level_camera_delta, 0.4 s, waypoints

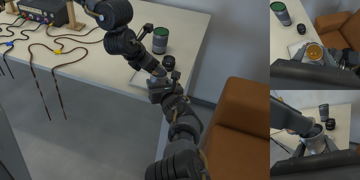R 103 622 669, -20 30 93, 98 0 21, 61. L 90 540 657, 57 72 39, 56 0 -83, 59. Camera 686, 2 71 71, 100 -3 0

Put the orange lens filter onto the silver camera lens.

R500499500500500500494 L506504504500500500496
